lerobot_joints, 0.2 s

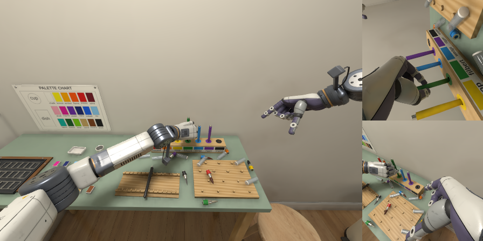R joints 90 65 -75 76 122 -73 7, 588 -330 261, -26 56 -79, 95 31 -9, 72, tips 15 -12 123, 15 106 124, 6 44 74, -10 40 66, -21 39 60. L joints 65 22 -71 82 39 -30 -42, 725 -25 113, 87 -2 -49, 0 100 -4, 0, tips 15 -36 124, 16 -57 126, 7 -45 63, -10 -42 56, -22 -41 51. Torso joints 627. Base. Camera 139 1 559, 84 1 -55, 1 -100 0
{"right_j1.pos": 90.4, "right_j2.pos": 64.6, "right_j3.pos": -75.1, "right_j4.pos": 76.2, "right_j5.pos": 121.6, "right_j6.pos": -73.0, "right_j7.pos": 7.0, "right_grip.pos": 75, "right_thumb_x.pos": 15.1, "right_thumb_y.pos": -12.3, "right_thumb_z.pos": 123.0, "right_index_x.pos": 15.4, "right_index_y.pos": 105.5, "right_index_z.pos": 123.8, "right_middle_x.pos": 6.1, "right_middle_y.pos": 43.8, "right_middle_z.pos": 74.1, "right_ring_x.pos": -9.7, "right_ring_y.pos": 39.9, "right_ring_z.pos": 66.2, "right_little_x.pos": -21.4, "right_little_y.pos": 39.1, "right_little_z.pos": 59.9, "left_j1.pos": 64.6, "left_j2.pos": 22.0, "left_j3.pos": -70.6, "left_j4.pos": 82.1, "left_j5.pos": 39.5, "left_j6.pos": -29.6, "left_j7.pos": -41.7, "left_grip.pos": 0, "left_thumb_x.pos": 15.0, "left_thumb_y.pos": -35.8, "left_thumb_z.pos": 124.4, "left_index_x.pos": 16.1, "left_index_y.pos": -56.9, "left_index_z.pos": 125.6, "left_middle_x.pos": 6.6, "left_middle_y.pos": -45.1, "left_middle_z.pos": 63.0, "left_ring_x.pos": -9.7, "left_ring_y.pos": -42.4, "left_ring_z.pos": 56.1, "left_little_x.pos": -22.0, "left_little_y.pos": -41.5, "left_little_z.pos": 50.7, "t1.pos": 627.1, "forward.pos": 0.0, "left.pos": 0.0, "turn_left.pos": 0.0}

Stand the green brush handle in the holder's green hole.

{"right_j1.pos": 90.4, "right_j2.pos": 64.5, "right_j3.pos": -75.1, "right_j4.pos": 76.2, "right_j5.pos": 121.6, "right_j6.pos": -73.0, "right_j7.pos": 7.0, "right_grip.pos": 75, "right_thumb_x.pos": 14.9, "right_thumb_y.pos": -12.0, "right_thumb_z.pos": 123.1, "right_index_x.pos": 15.4, "right_index_y.pos": 105.7, "right_index_z.pos": 124.1, "right_middle_x.pos": 6.0, "right_middle_y.pos": 43.4, "right_middle_z.pos": 74.7, "right_ring_x.pos": -9.8, "right_ring_y.pos": 39.9, "right_ring_z.pos": 66.1, "right_little_x.pos": -21.3, "right_little_y.pos": 39.1, "right_little_z.pos": 59.9, "left_j1.pos": 63.9, "left_j2.pos": 22.0, "left_j3.pos": -70.5, "left_j4.pos": 81.8, "left_j5.pos": 39.2, "left_j6.pos": -28.7, "left_j7.pos": -41.6, "left_grip.pos": 0, "left_thumb_x.pos": 16.8, "left_thumb_y.pos": -48.3, "left_thumb_z.pos": 120.1, "left_index_x.pos": 17.9, "left_index_y.pos": -45.7, "left_index_z.pos": 121.6, "left_middle_x.pos": 6.6, "left_middle_y.pos": -45.2, "left_middle_z.pos": 63.0, "left_ring_x.pos": -9.9, "left_ring_y.pos": -41.9, "left_ring_z.pos": 56.5, "left_little_x.pos": -21.5, "left_little_y.pos": -41.1, "left_little_z.pos": 50.9, "t1.pos": 627.1, "forward.pos": -0.2, "left.pos": 0.0, "turn_left.pos": 0.0}
